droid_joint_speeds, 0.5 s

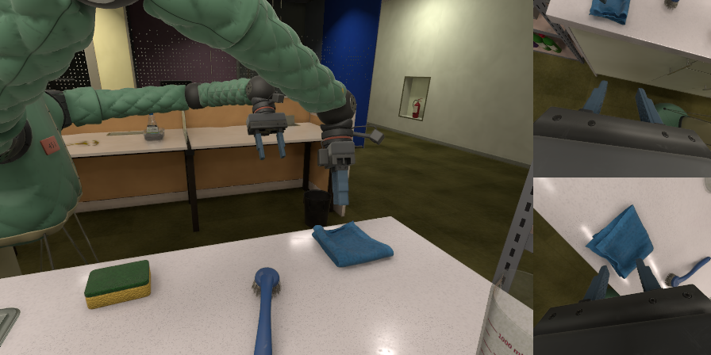R joints -48 139 32 94 104 -81 56, 814 -465 92, -9 -39 -92, -35 -85 39, 48. L joints 93 20 -85 97 -78 61 -16, 744 -211 134, -2 -59 -81, -100 3 0, 51. Torso joints 587. Camera 467 -975 360, 30 89 -34, 95 -32 1

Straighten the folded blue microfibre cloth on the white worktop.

[0.06, -0.12, -0.01, -0.08, 0.40, 0.17, 1.27, 0.26, 0.00, 0.00, 0.00, 0.00, 0.00, 0.00, 0.00, 0.54, 0.000]
